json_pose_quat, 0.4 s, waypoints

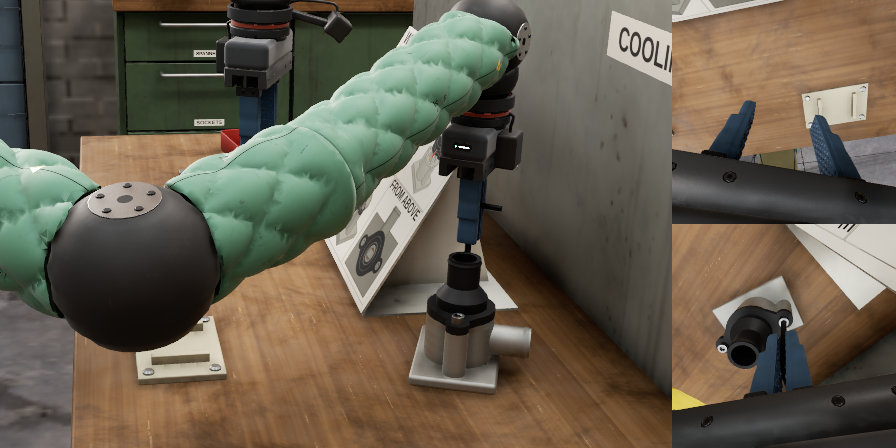R 803 -354 136, 0 0 -100, 61 80 0, 6. L 599 -220 203, 0 0 -100, -45 -89 0, 56. Base. Camera 367 -1386 543, 25 90 -34, 97 -26 4
{"right": {"position": [0.803, -0.354, 0.136], "rotation": [0.000, -0.320, -0.947, 0.000], "gripper": 0.006}, "left": {"position": [0.599, -0.220, 0.203], "rotation": [0.001, 0.973, -0.230, -0.001], "gripper": 0.056}, "base": [0.000, 0.000, 0.000]}

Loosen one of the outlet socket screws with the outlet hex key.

{"right": {"position": [0.804, -0.354, 0.135], "rotation": [0.000, -0.170, -0.985, 0.001], "gripper": 0.000}}
